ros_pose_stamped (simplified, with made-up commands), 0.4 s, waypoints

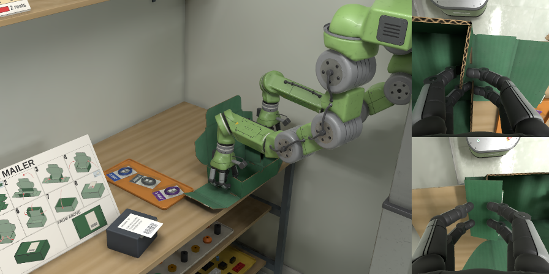R 484 -136 98, 0 0 -100, 5 100 0, 22, tips 19 -19 146, 18 19 145, -18 20 146, -18 -19 145. L 502 118 21, 0 7 -100, 1 100 7, 0, tips 19 -17 130, 18 -33 147, -18 -22 147, -18 -7 133. Base. Camera -438 1439 1091, 54 -70 -47, -78 -62 3
right_pose: {position: {x: 0.4835, y: -0.1365, z: 0.0978}, orientation: {x: 0.025, y: 1.000, z: 0.000, w: 0.001}}
right_gripper: {position: 0.0224}
right_thumb: {thumb_x: 0.0190, thumb_y: -0.0189, thumb_z: 0.1457}
right_index: {index_x: 0.0184, index_y: 0.0195, index_z: 0.1453}
right_middle: {middle_x: -0.0184, middle_y: 0.0199, middle_z: 0.1455}
right_ring: {ring_x: -0.0184, ring_y: -0.0189, ring_z: 0.1451}
left_pose: {position: {x: 0.5023, y: 0.1175, z: 0.0205}, orientation: {x: -0.007, y: -0.999, z: -0.037, w: 0.000}}
left_gripper: {position: 0.0000}
left_thumb: {thumb_x: 0.0189, thumb_y: -0.0170, thumb_z: 0.1301}
left_index: {index_x: 0.0184, index_y: -0.0329, index_z: 0.1471}
left_middle: {middle_x: -0.0184, middle_y: -0.0217, middle_z: 0.1467}
left_ring: {ring_x: -0.0184, ring_y: -0.0070, ring_z: 0.1330}
base: {forward: 0.0000, left: 0.0000, turn_left: 0.000}

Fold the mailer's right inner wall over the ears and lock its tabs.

right_pose: {position: {x: 0.4858, y: -0.1474, z: 0.1128}, orientation: {x: 0.025, y: 0.994, z: 0.107, w: 0.001}}
right_gripper: {position: 0.0401}
right_thumb: {thumb_x: 0.0190, thumb_y: -0.0277, thumb_z: 0.1461}
right_index: {index_x: 0.0184, index_y: 0.0277, index_z: 0.1463}
right_middle: {middle_x: -0.0184, middle_y: 0.0290, middle_z: 0.1467}
right_ring: {ring_x: -0.0184, ring_y: -0.0276, ring_z: 0.1461}
left_pose: {position: {x: 0.4995, y: 0.1190, z: 0.0119}, orientation: {x: -0.002, y: -0.999, z: -0.051, w: 0.002}}
left_thumb: {thumb_x: 0.0191, thumb_y: -0.0294, thumb_z: 0.1155}
left_index: {index_x: 0.0184, index_y: -0.0183, index_z: 0.1467}
left_middle: {middle_x: -0.0184, middle_y: -0.0050, middle_z: 0.1414}
left_ring: {ring_x: -0.0184, ring_y: -0.0185, ring_z: 0.1239}
base: {forward: 0.0000, left: -0.0005, turn_left: 0.000}
